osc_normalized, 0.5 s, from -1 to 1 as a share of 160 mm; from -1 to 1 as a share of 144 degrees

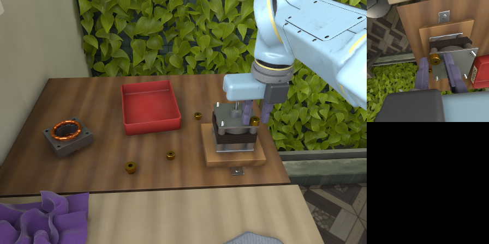R 439 -229 108, 0 0 -100, 100 7 0, 26. Camera 618 214 463, -5 -77 -63, -100 6 1

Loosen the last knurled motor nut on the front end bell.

[0.025, 0.004, -0.009, 0.000, 0.000, -0.002, 1.00]
